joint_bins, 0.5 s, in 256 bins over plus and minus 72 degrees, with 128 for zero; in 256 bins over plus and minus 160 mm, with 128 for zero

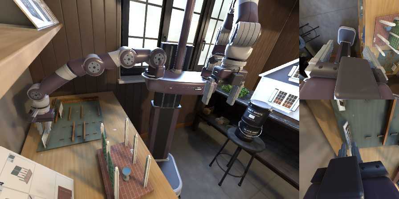R joints 75 92 0 32 1 49 89, 209 -753 923, 3 -9 -99, -27 96 -10, 18. L joints -28 21 5 99 0 55 28, 414 -1 1243, 0 0 -100, 0 -100 0, 94. Torso joints 897. Base. Camera 814 -340 1448, -87 17 -46, 14 98 11

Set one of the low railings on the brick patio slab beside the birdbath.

128 131 126 125 128 130 128 1 128 128 128 128 128 128 128 255 128 128 128 128
